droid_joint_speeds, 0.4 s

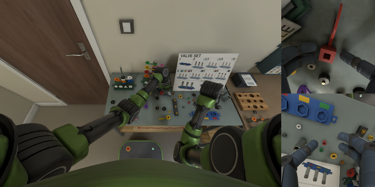R joints 20 -3 137 -29 -102 -147, 384 -391 914, 0 0 -100, -38 93 0, 38, tips 0 -28 145, 12 27 147, -12 27 147. L joints -36 38 55 34 -93 91, 543 -175 784, 7 9 -99, -60 -80 -11, 39, tips 0 29 130, 12 -28 130, -12 -28 131. Torso joints 562. Base. Head 0 60. Camera 100 -2 1551, 50 0 -87, 0 -100 0

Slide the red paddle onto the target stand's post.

[0.00, 0.00, 0.00, 0.00, 0.00, 0.00, 0.70, 0.000, 0.000, 0.000, 0.000, 0.000, 0.000, 0.000, 0.000, 0.000, 0.01, 0.00, 0.00, 0.00, 0.00, -0.01, 0.76, 0.000, -0.014, -0.001, 0.000, 0.014, 0.001, 0.000, 0.013, 0.000, 0.000, 0.000, 0.000, 0.000, 0.00, 0.00]
